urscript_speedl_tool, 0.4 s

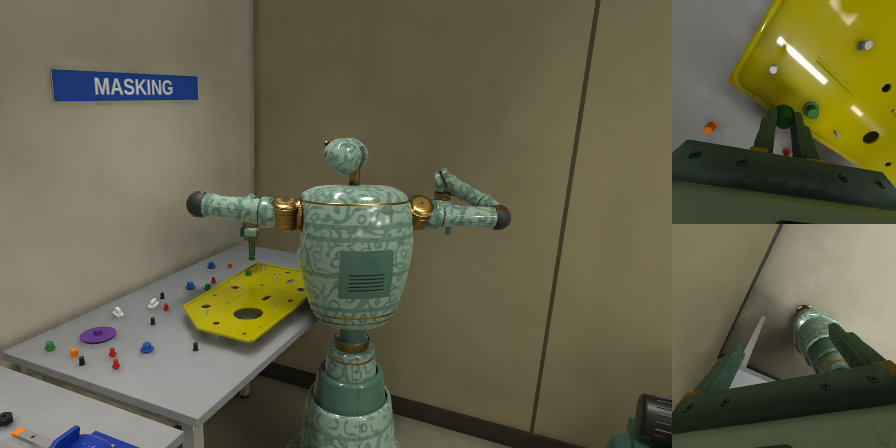R 452 553 2056, 1 100 -1, 37 -1 -93, 110. L -325 679 2011, 0 100 0, 3 0 -100, 19. Base. Camera 794, 1 26 97, 100 -3 0

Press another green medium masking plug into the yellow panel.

speedl(in_tool([0.000, 0.000, 0.000, 0.00, 0.00, 0.00]), a=5) # right
rq_move(0) # right
speedl(in_tool([0.240, 0.032, 0.007, 0.00, 0.00, 0.00]), a=5) # left
rq_move(254) # left
set_base([0.000, 0.000, 0.000])
